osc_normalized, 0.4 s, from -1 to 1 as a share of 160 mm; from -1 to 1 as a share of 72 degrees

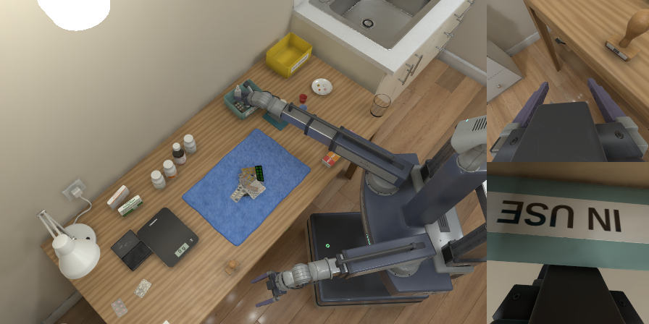R 657 -677 27, 48 -61 -64, 79 61 1, 30. L 619 270 3, 66 12 -74, 17 -99 0, 80. Camera 677 565 1666, -2 -47 -88, -100 4 0

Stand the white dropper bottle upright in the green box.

[0.001, -0.002, -0.001, 0.000, 0.000, 0.000, -0.06, 0.000, 0.000, 0.000, 0.000, 0.000, 0.000, -1.00]
